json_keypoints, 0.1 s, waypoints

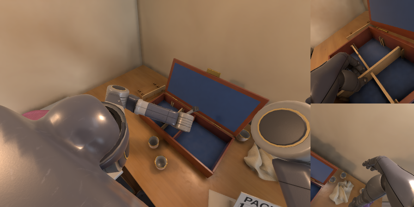R 558 -81 1311, 0 0 -100, 100 0 0, 96, tips 15 -12 123, 21 106 124, 4 106 125, -13 107 122, -28 104 102. L 441 290 826, 19 5 -98, -18 -98 -8, 0, tips 16 -40 124, 21 -56 125, 4 -53 125, -13 -49 121, -28 -53 109. Base. Head 45 47. Camera 90 57 1430, 48 48 -74, 71 -70 0
{"right": {"points": [558.3, -81.0, 1430.6, 500.0, -81.3, 1310.8, 616.0, -81.3, 1310.5], "thumb": [14.9, -12.0, 123.1], "index": [21.1, 105.6, 124.2], "middle": [3.9, 106.3, 125.3], "ring": [-12.5, 106.7, 121.6], "little": [-28.2, 104.4, 102.2]}, "left": {"points": [418.4, 284.7, 943.9, 438.9, 280.5, 825.4, 442.6, 300.1, 827.0], "thumb": [15.8, -40.3, 124.1], "index": [21.0, -55.9, 125.0], "middle": [3.7, -53.0, 124.7], "ring": [-12.8, -49.1, 120.7], "little": [-28.0, -52.9, 109.5]}, "base": [0.0, 0.0, 0.000], "head": [0.789, 0.825]}

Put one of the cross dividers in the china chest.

{"right": {"points": [557.9, -80.3, 1431.0, 499.8, -80.4, 1311.1, 615.8, -80.5, 1311.0]}, "left": {"points": [418.7, 284.6, 940.1, 438.4, 281.3, 821.3, 442.1, 300.9, 823.1], "thumb": [12.5, -77.4, 102.7], "index": [19.0, -30.0, 111.1], "middle": [4.6, -43.8, 120.2], "ring": [-11.0, -40.9, 116.4], "little": [-28.0, -52.8, 109.5]}, "base": [-0.2, 0.1, 0.000], "head": [0.774, 0.822]}
